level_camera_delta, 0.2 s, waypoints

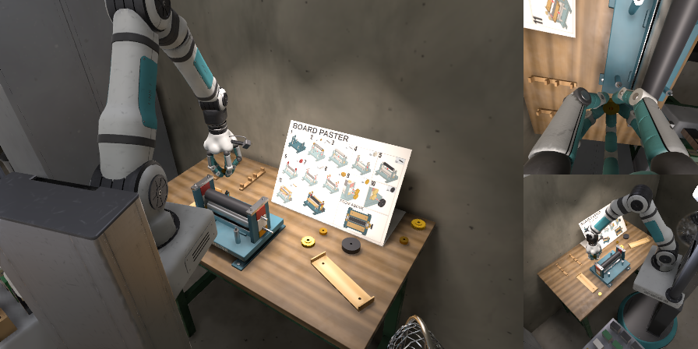R -182 664 1029, 0 100 0, -99 0 -14, 20, tips 0 -18 147, 17 -6 146, 11 15 147, -10 15 146, -16 -5 146. Base. Camera 841, -5 56 83, 100 9 0

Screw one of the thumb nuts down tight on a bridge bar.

R482477493500459500485t500513493i482506489m489483489r510485490l516506490 B500500500
